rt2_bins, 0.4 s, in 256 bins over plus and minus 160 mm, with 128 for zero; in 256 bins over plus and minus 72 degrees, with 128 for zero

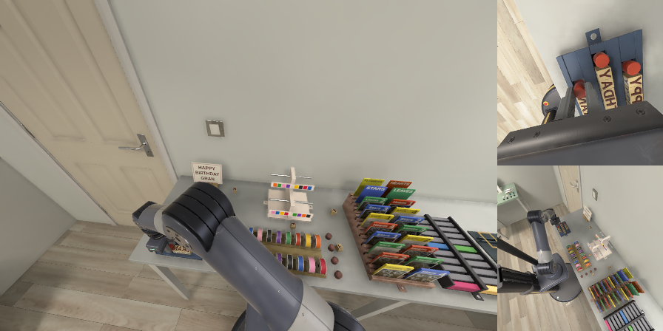R 289 507 44, 0 -1 -100, 100 -3 0, 20. Base. Camera 25 164 729, 76 7 -65, 10 -100 0

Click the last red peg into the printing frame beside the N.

0 128 129 120 128 128 128 255 128 128 128
